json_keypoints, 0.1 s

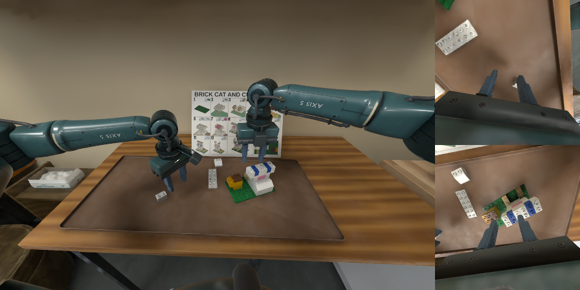R 497 -43 132, 0 -2 -100, 20 -98 2, 43. L 412 194 68, 0 0 -100, -87 49 1, 42. Base. Camera 117 14 440, 81 13 -57, 16 -99 0
{"right": {"points": [496.7, -40.8, 252.3, 490.1, -11.9, 131.8, 502.9, -73.5, 132.8]}, "left": {"points": [412.6, 193.3, 188.3, 384.9, 209.0, 68.5, 439.3, 178.6, 68.2]}, "base": [0.0, 0.0, 0.000]}

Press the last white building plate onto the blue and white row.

{"right": {"points": [501.6, 14.2, 240.3, 495.5, 43.6, 119.9, 508.3, -18.0, 120.7]}, "left": {"points": [400.0, 233.8, 177.3, 375.6, 254.3, 57.5, 423.6, 214.5, 57.2]}}
